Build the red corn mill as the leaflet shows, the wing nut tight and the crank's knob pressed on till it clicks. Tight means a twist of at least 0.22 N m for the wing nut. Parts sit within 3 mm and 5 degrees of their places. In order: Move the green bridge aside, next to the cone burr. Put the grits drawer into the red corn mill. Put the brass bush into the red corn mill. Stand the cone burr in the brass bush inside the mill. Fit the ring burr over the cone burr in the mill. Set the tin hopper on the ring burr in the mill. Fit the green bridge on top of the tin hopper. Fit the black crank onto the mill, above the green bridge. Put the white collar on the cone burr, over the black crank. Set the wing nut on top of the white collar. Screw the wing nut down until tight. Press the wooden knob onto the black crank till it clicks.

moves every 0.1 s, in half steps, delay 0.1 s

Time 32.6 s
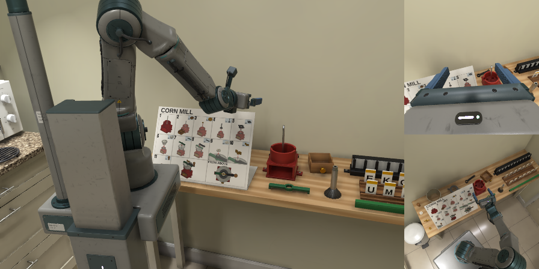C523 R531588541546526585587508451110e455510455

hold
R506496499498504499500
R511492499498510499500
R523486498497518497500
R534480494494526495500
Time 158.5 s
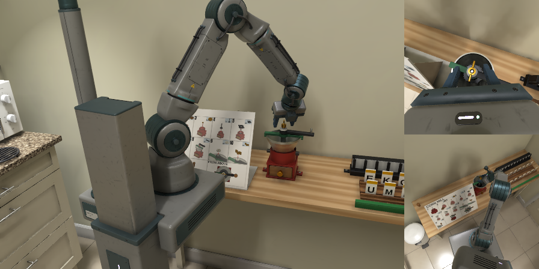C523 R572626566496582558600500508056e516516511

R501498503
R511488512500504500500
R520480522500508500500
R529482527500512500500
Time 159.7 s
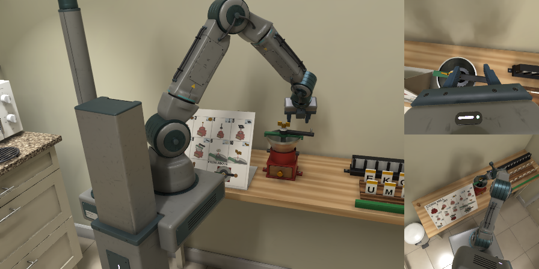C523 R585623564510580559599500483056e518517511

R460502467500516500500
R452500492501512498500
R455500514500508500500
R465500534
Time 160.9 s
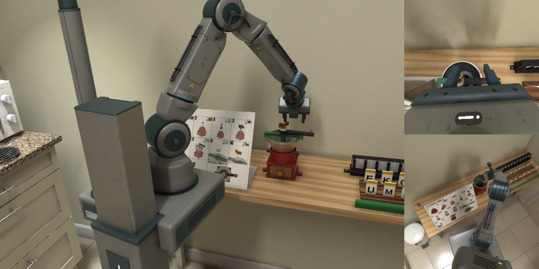C523 R584623568517580558596500472056e515515512

R499500453
R478502459
R464502471
R456502493
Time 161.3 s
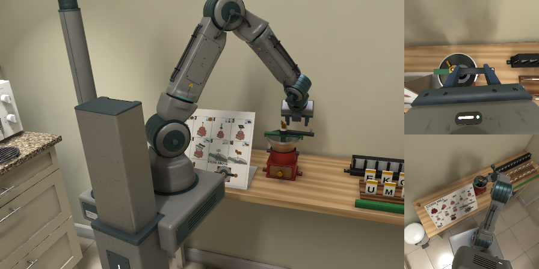C523 R583623560517579559596500471055e515514509

R454500516
R463500534
R476502547
R500504551
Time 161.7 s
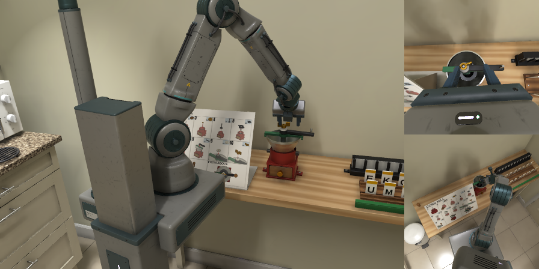C523 R576623562518579558596500471055e511512507

R518504546
R536504531
R545502511
R546500484
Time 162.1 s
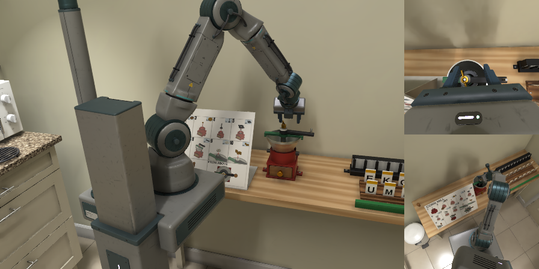C523 R580624570517580558596500472056e513514512

R538500469501502498500
R519500456
R502500452
R482502456
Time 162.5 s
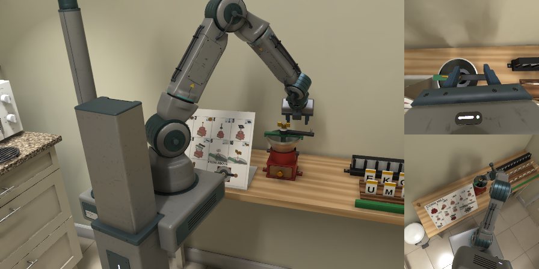C523 R585624565517579559596500472056e516516511

R466502469
R456502491
R453500513
R461500533
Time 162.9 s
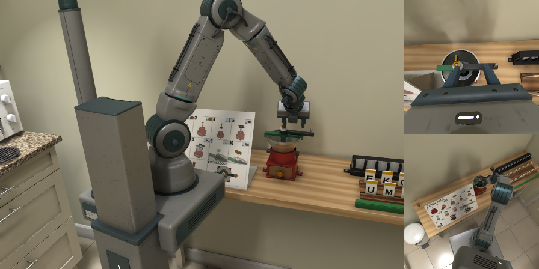C523 R580624559518579558596499471055e513513507

R474502546
R496504549
R515506548
R533504533
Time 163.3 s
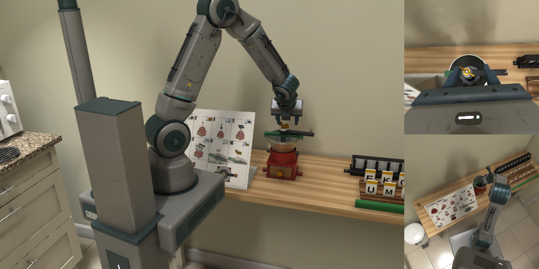C523 R576624566518579558596500471055e511512509

R543504517
R546500488
R540498469
R524500455
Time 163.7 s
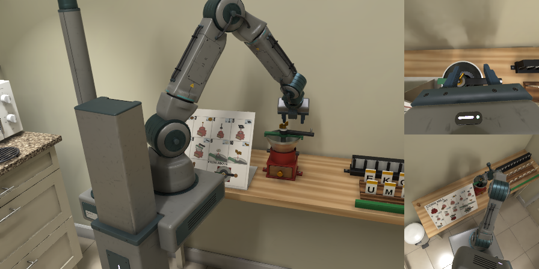C523 R584624568517579558596500472056e515515512

R504500451
R483502456
R467502467
R458502488
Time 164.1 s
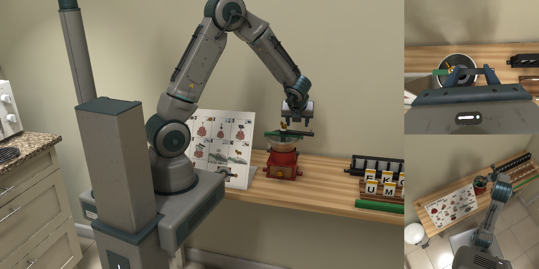C523 R583624560518579559596500471055e516515509

R455500508
R461500529
R470502545
R488504547
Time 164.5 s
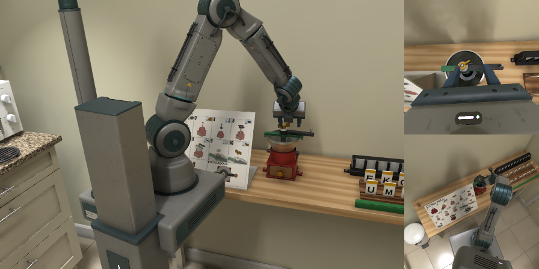C523 R576624561518579558596500471055e511512507

R503504541
R512504532
R515504524
R515504518
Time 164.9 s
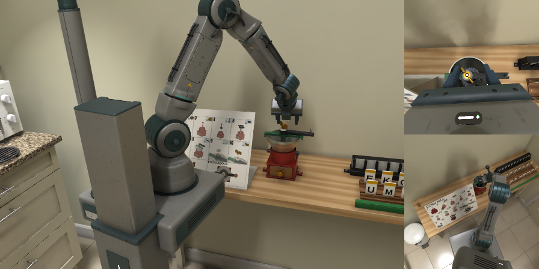C523 R576624568517579558596500472056e512513510

R518502510
R515500501
hold
R513498498
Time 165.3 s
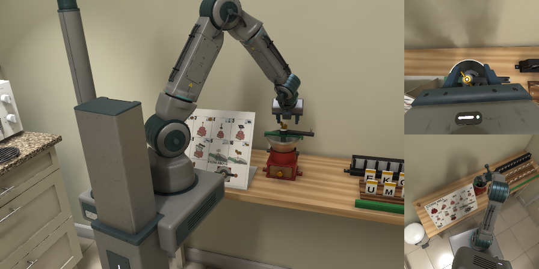C523 R577625570516579559596501473057e513514512

hold
hold
R515498499
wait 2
R504496499
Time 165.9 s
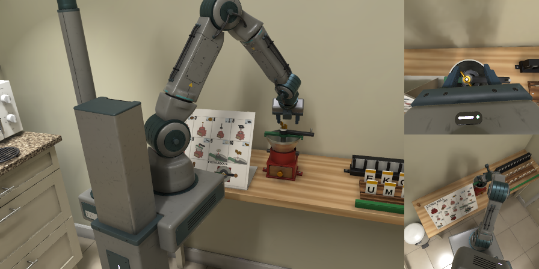C523 R577625570516580559596501473057e513514512

R494492500
R490476503
R490460505
R490454522504500499500
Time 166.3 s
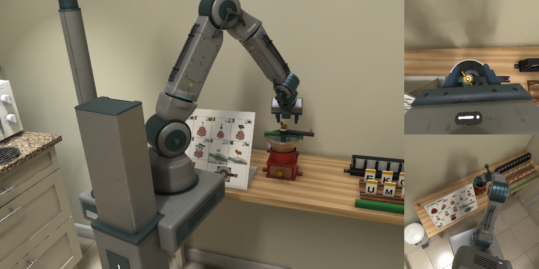C523 R577624570517579558596500472056e511513511

R484462541509500499500
R466474562509500499500
R444484576507502498500
R425490582505504498500
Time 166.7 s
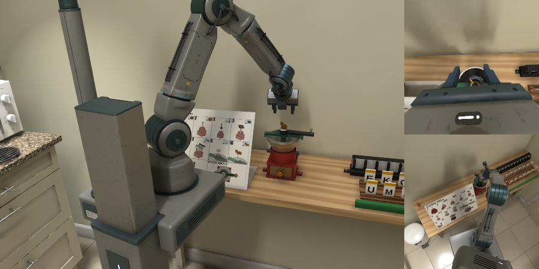C523 R573615577518577562596501471056e506510511

R416496579503506499494
R411502573500506500500
R408504570498506499500
R405506567498506499500
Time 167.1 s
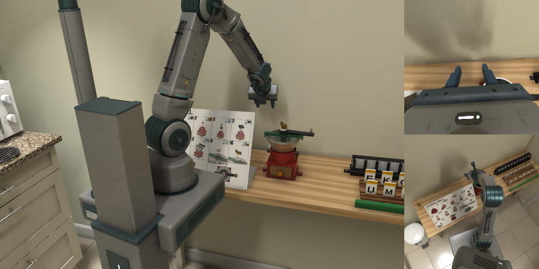C523 R559614592521575563595500469050e500509514

R404506564496508499500
R405508560494508500500
R405510560494506500500e445502544
R406510559494506500500e431506552
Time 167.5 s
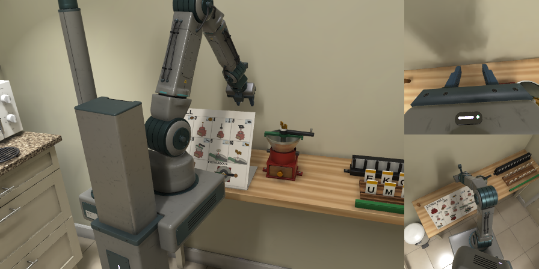C523 R538615607525577559593498463050e493508519

R401510559494506498500e425508552
R400510558494508498500e436512546
R400512557494508500500e447516543
R400514557494508500500e456518542
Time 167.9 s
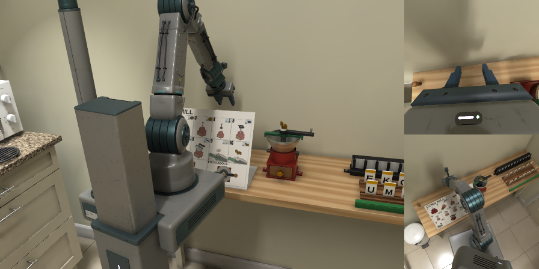C523 R519618619528579555591496459050e480510529

R399516554494508500500e457522544
R398522552494510500500e457526546
R398526550494510500500e455530550
R399532548496512501500
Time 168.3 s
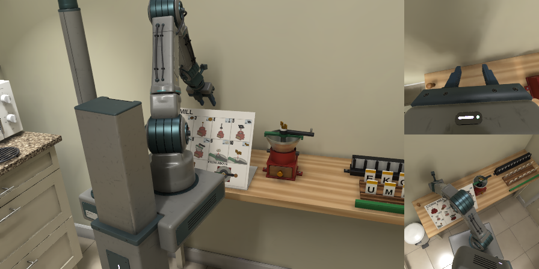C523 R499621630531581550588494453050e471514538

R400536546497514501500
R403542543497514501500
R405550537499514502500
R407558531502516501500
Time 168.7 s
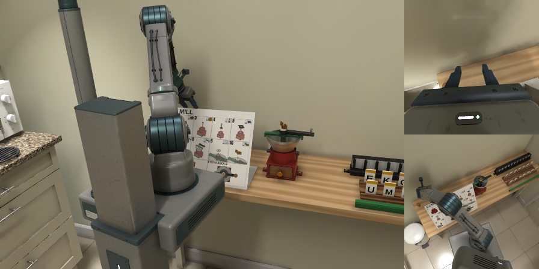C523 R479628640535582544584493446050e461522548

R409564526504520501500
R416574518504522499500
R424582512506522500500
R432586502509520499500e421574528
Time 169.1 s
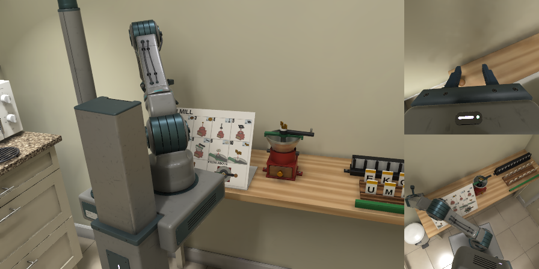C523 R461641646540582541576495435050e448534558

R442582495511520499500e424570518
R459568490509518499500e439558513
R475548493506512500500e459540507
R491526497503506499500
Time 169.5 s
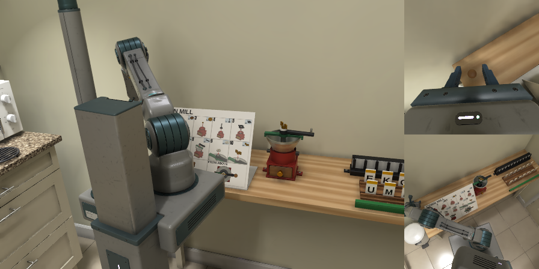C523 R450656646546580540567498426050e433548562

R496510499
hold
R501500498
hold
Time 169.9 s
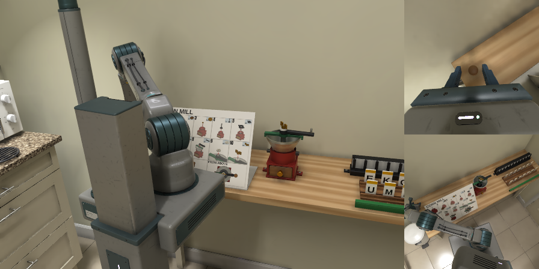C523 R448661646548579539564499423050e431551563

R503508499
R508524501501500503500
R512538502
R513542505
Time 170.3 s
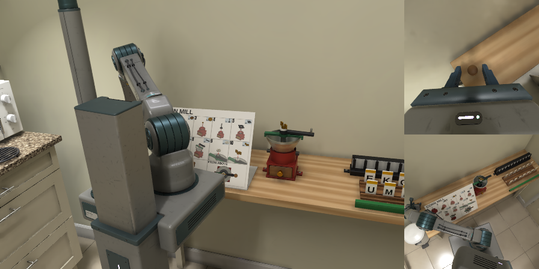C523 R448663645547579539564500423050e430552564

R509534505
R505518504
R500506500
hold
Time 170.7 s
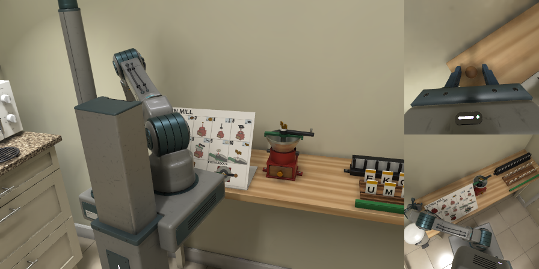C523 R450670646547579539564500423050e430557566

hold
R500498500500500500460
R500498500500500500460
R500500500500500500460
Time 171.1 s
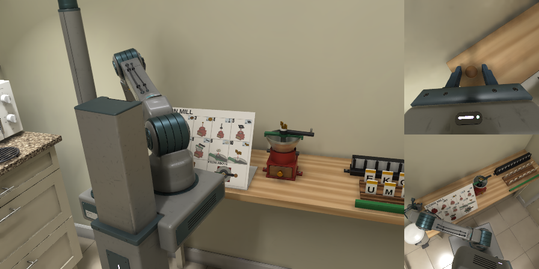C523 R450669646547579539564500423032e430557566

R500500500500500500490
R502500501500500500490
R502500501500500500490
hold
R500500500
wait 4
R500482500
R503462499497500503500
R511442498492500506500
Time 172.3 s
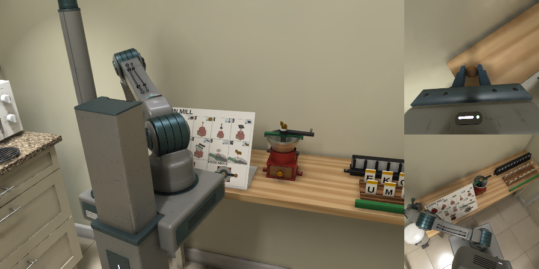C523 R450669646547579539564500423027e430556566

R523434493484500509500
R544424490480498510500
R563418482480494510500
R582420476483490507500
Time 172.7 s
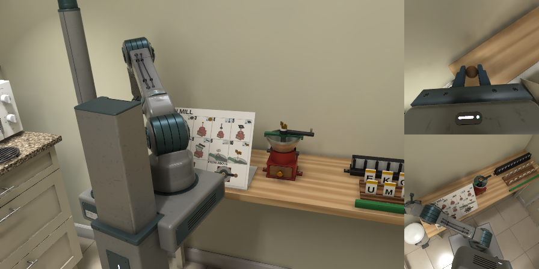C523 R454656645543584532564497423027e442545564

R590428472489486502500
R595438469494484498500e559438457
R598442466499484497500e550440452
R603446466501484496500
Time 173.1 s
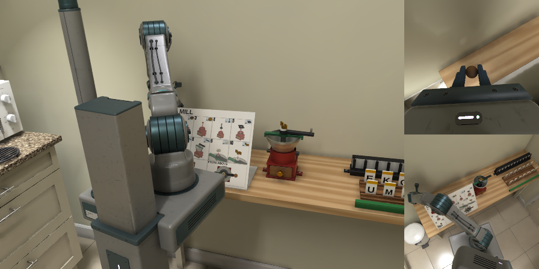C523 R469643640538588528570492429027e458531558

R605450466504484495500
R605454466506482494500
R605456466508482494500
R605458464508482494500
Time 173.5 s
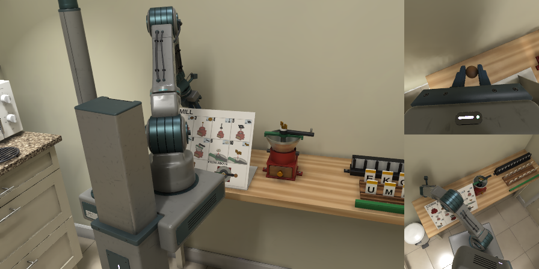C523 R492631632537586535578491439027e468521547

R608460463510482495500
R608460463510482495500
R608462463512482496500
R608464463515482494500
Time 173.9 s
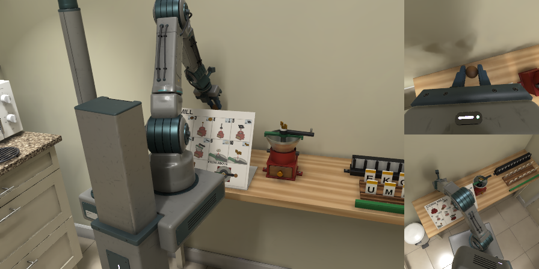C523 R513623624535582545586492449027e477514537

R608464463515482494500
R604466462514482496500
R607466459514482496500e568490451
R608468457514482496500e568494451
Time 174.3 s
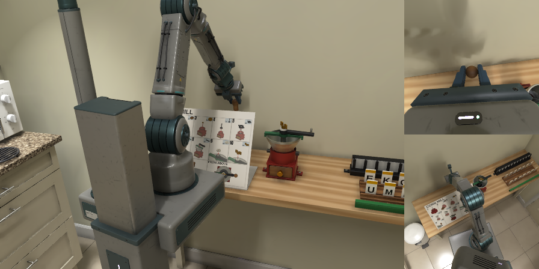C523 R534616616531576557591493459027e485510528

R605468454513482498500e559498459
R602474448511484499500
R602476444511486499500
R599480441509488499500
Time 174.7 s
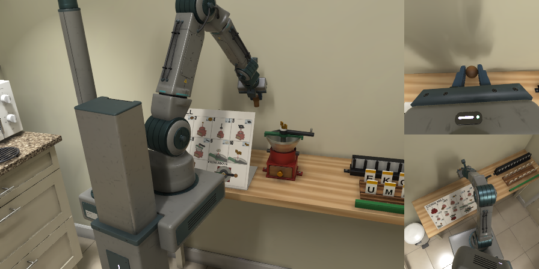C523 R555610607524570567595495471027e497510520

R598482436506490500500
R594488429504492501500
R590492423504494501500
R584498415501496503500
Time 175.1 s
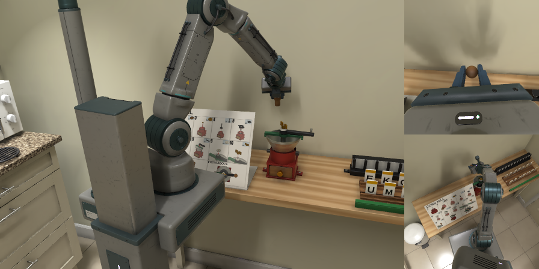C523 R575606593519567571597496478027e505512517

R575506410497500503500
R565516402492506504500
R553526396488510504500
R539534393483516507500
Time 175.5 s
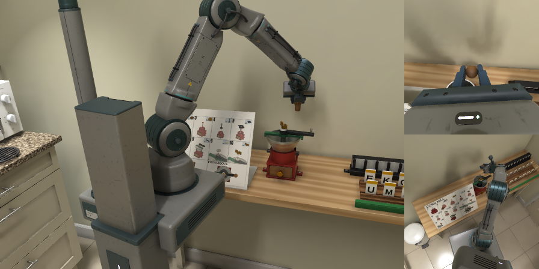C523 R588607578517568571598498479027e513514513

R524538398483518507500
R510534421485516507500
R502524446488512504500
R500512475
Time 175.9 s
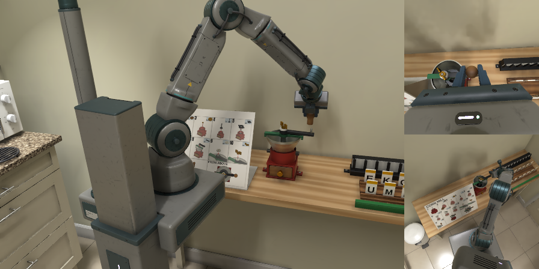C523 R595614555521577561595500468027e515515510

R499504491
hold
R500500500499500502500
hold
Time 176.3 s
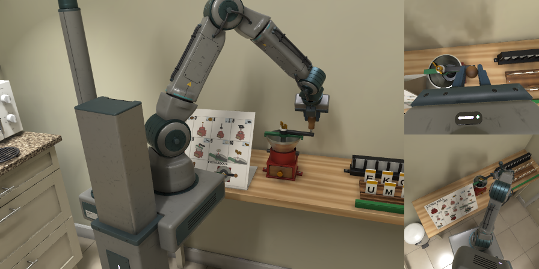C523 R595616552522579558594500465027e515514510

hold
hold
R504504512502500501500
R509508522503500503500
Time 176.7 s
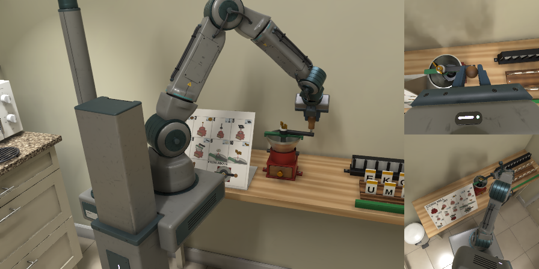C523 R595616552521579558594501465027e515515510

R511510529502500505500
R510510527502500505500
R505510516
R502512507
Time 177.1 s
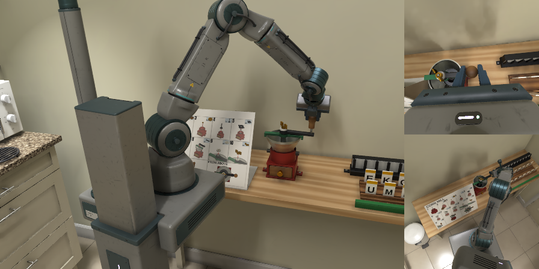C523 R597618557519579559594504465027e518517513

R500512500
R500512500
R500510500
hold
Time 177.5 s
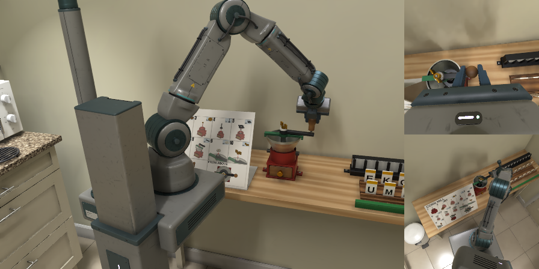C523 R597620557519578559594504465027e519518513

hold
hold
R498510499
R498518499
R498522499
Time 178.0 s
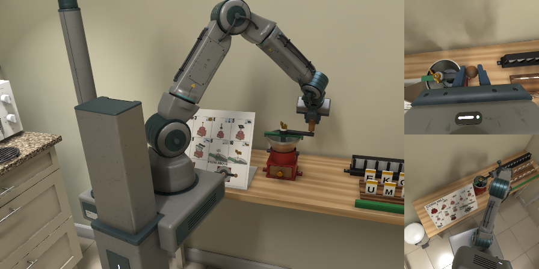C523 R597621557519578559594504465027e520519514

R500520500
R498524499
R498528499
R497528501
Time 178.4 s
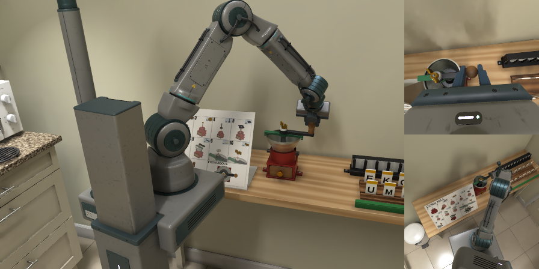C523 R597623557519578560594504465027e522520514

hold
hold
R497518501
R497510501
R497500501
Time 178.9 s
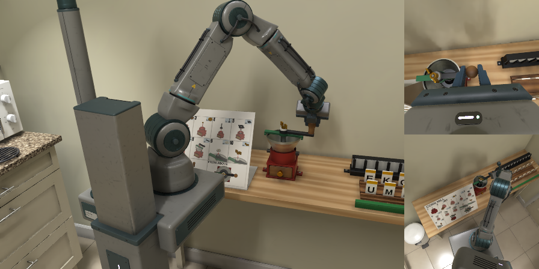C523 R597624557520577560594503465027e522520513

R497490501
R497482501
R497474501
hold
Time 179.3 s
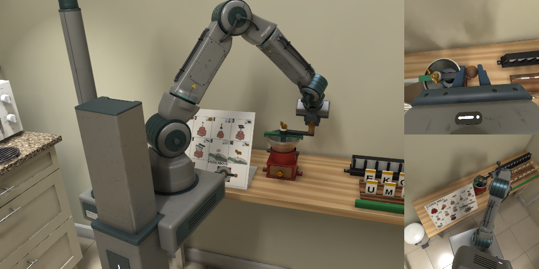C523 R597623557519579559594503465027e520519514

hold
R503494497
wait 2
R503502497
R503508497
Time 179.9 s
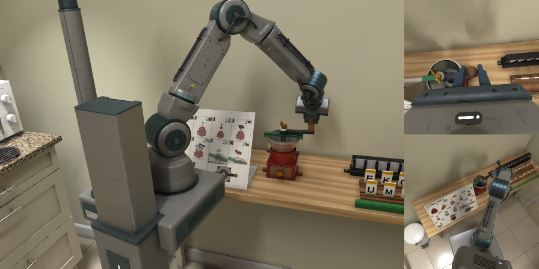C523 R597621558519579559594504465027e519518514

R503514497
R503518499
R503514499
R502508501499500497518
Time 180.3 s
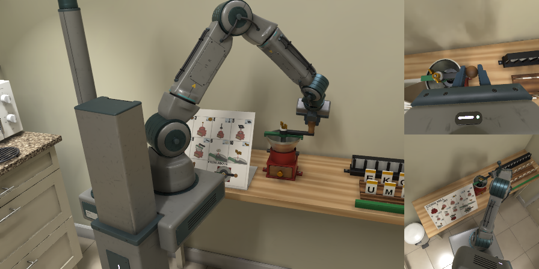C523 R597622557518578560593506465027e521519514

R500504500
R500504500
hold
R499498497
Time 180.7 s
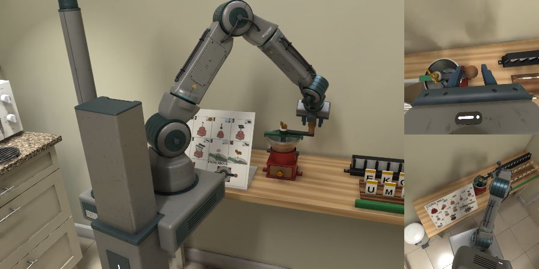C523 R597624557518578559593505465045e521520514

R498486489
R495468477
R489446464
R487430458
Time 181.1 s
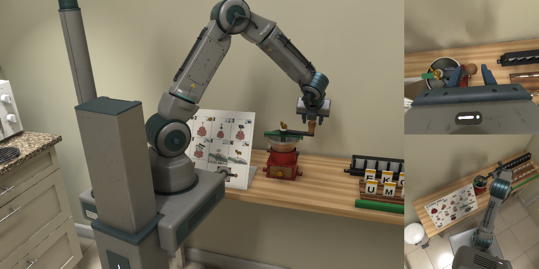C523 R596619554519578559594504465045e519518512

R488416460500498500500
R490410467
R493424478
R494446485
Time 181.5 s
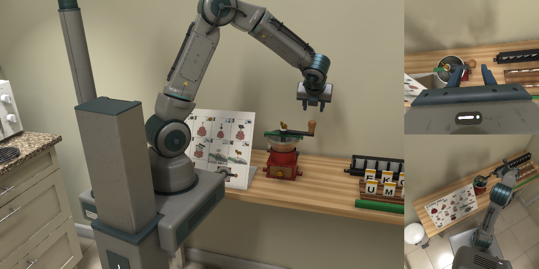C523 R594603547518578559594504465045e510511507

R498474493
hold
hold
hold
